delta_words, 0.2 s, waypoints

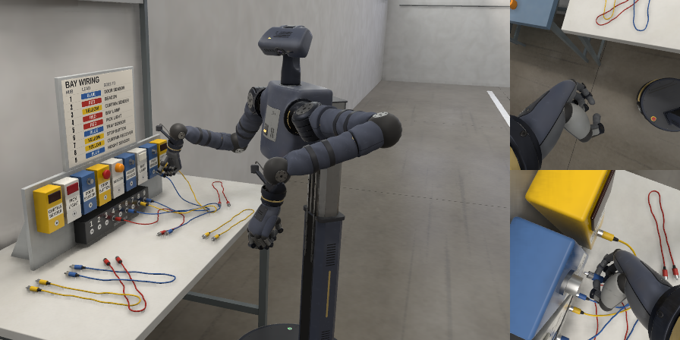R -401 668 2092, -54 76 -38, 26 57 78, 0, tips 14 38 104, 18 61 107, 7 45 62, -10 43 56, -22 42 51. L 54 594 1281, 39 84 37, 75 -53 40, 11, tips 17 -29 107, 18 -65 107, 7 -44 74, -10 -41 66, -21 -39 59. Base. Camera 803, 1 29 96, 100 -2 0

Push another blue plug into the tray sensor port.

R left 5 away 1 tipright 1t503516490i504484491m500499501r500500500l500500500 L right 0 close 1t499499499i500499499m500500500r500500500l500500500 B500500500
